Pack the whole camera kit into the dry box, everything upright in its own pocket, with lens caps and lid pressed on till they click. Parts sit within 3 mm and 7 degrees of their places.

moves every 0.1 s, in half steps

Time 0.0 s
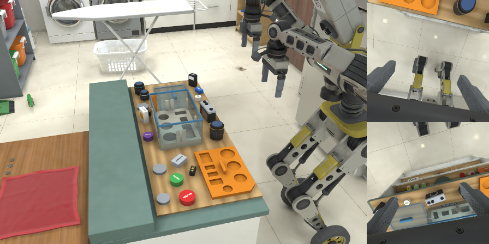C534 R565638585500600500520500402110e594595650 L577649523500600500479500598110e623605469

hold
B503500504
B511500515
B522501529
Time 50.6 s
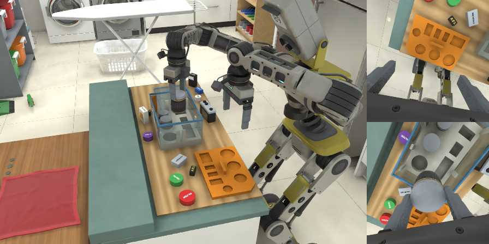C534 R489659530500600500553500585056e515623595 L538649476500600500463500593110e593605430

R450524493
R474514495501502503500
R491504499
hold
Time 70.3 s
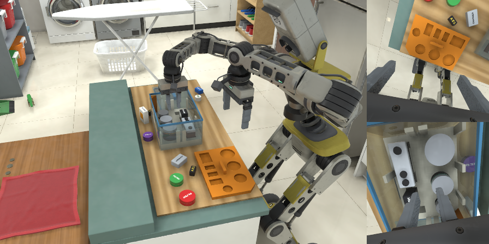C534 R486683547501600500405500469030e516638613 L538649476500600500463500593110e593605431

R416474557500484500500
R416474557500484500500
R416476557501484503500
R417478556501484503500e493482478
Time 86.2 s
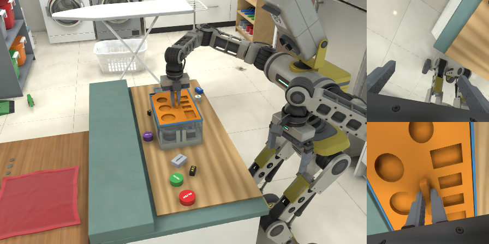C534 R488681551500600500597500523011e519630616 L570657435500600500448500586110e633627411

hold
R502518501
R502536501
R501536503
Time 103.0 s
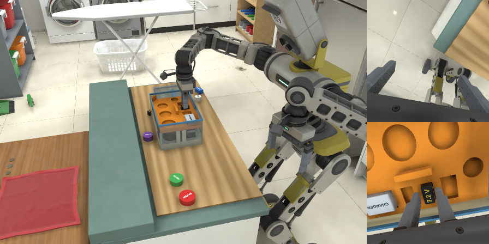C534 R497685557500600500477500597027e522636625 L570657435500600500448500586110e633627411

R468426483502500497500
R447426472502500494535
R427446461502500494500
R416470456502500494500
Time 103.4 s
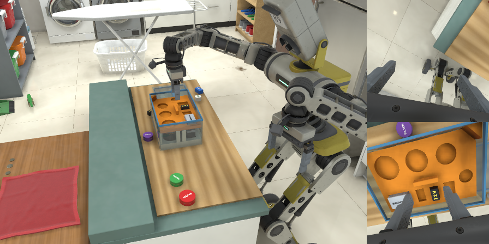C534 R488671553503600500477500597054e517631613 L570657434500600500448500586110e633627411

R410490455502500494500
R412508456502500494500
R421524460503500495500
R431538463502500497500
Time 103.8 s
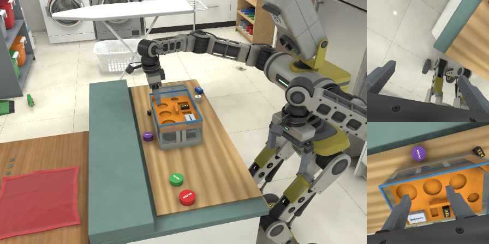C534 R470670543509600502477500597062e512630591 L570657435500600500448500586110e633627411

R441558470501500498500
R452584478501500498500
R468600486501500498500
R484606494
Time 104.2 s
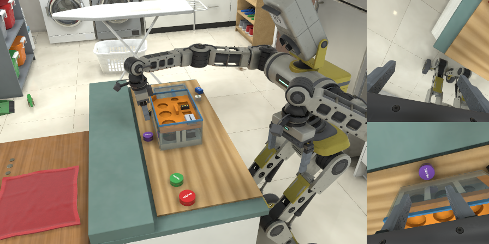C534 R458687536513599503477500597062e512638573 L570657434500600500448500586110e633627411

R494592498
R497570501
R500540500
R499516502
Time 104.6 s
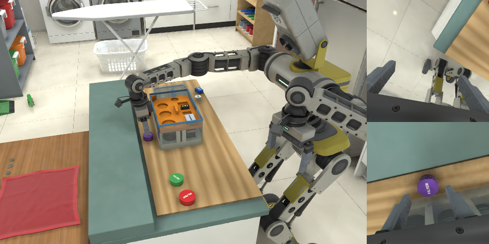C534 R457702536512599503477500597062e511646573 L570657434500600500448500586110e633627411

hold
hold
R501520498
R501538498
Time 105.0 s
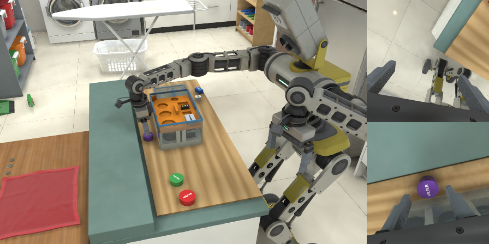C534 R457704536512599503477500597062e511647573 L570657434500600500448500586110e633627411

R500540500
R500530500
R500516500
hold
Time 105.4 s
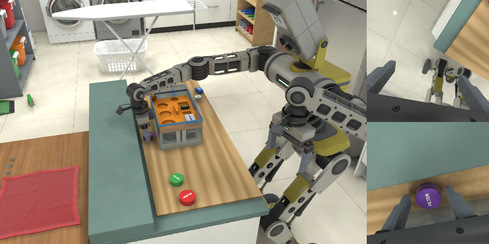C534 R457711536512599503477500597062e512650573 L570657434500600500448500586110e633627411

hold
R500500500500500500468
hold
hold
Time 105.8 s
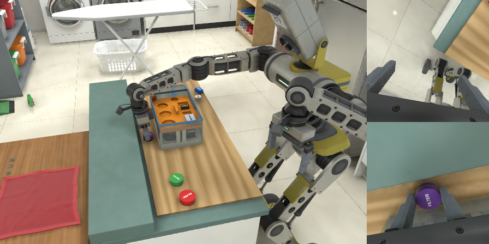C534 R457711536512599503477500597043e512650572 L570657434500600500448500586110e633627411

hold
R500496500
R500474500
R500448500
R500424500
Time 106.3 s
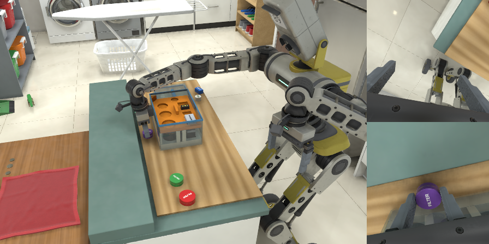C534 R457705536512599503477500597043e511647573 L570657434500600500448500586110e633627411

R500408500
R500400500
R503402502
R511410517
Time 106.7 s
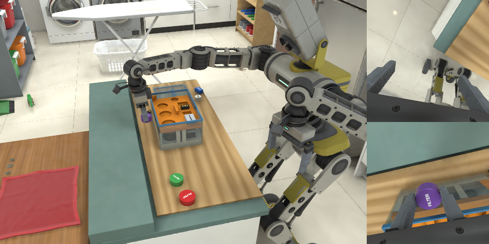C534 R457684536512599503477500597043e512637572 L570657434500600500448500586110e633627411

R519424532
R529446553
R540468570e502478612
R546494579
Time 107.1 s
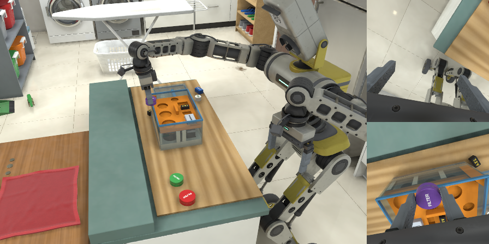C534 R463672547511599503477500597043e512630590 L570657434500600500448500586110e633627411

R546514579
R538524566
R528524548
R517516526
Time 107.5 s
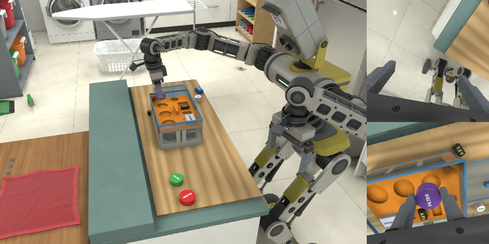C534 R472675561512599503477500597043e516632610 L570657435500600500448500586110e633627411

hold
hold
R500520500
R499540502
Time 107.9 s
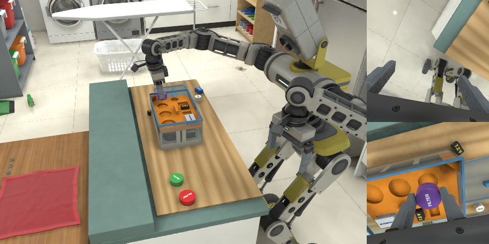C534 R472678562512599503477500597043e516634612 L570657434500600500448500586110e633627411

R499544502
R500538500
R500528500
R500520500
